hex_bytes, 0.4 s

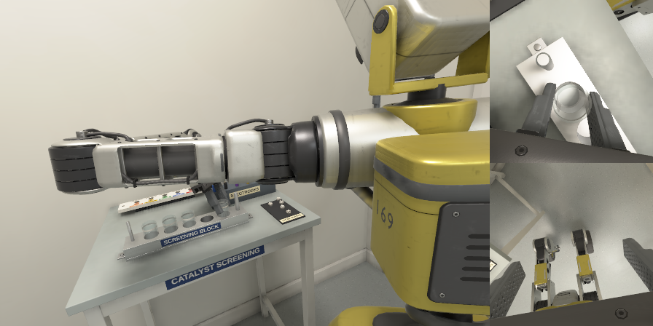R 434 67 637, 0 100 0, 99 0 -17, 110. L -98 287 580, 35 93 -14, -39 0 -92, 35. Base. Camera 346, -3 27 96, 99 11 0

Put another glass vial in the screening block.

8008008008008008000007E880083D800800800C16800800800
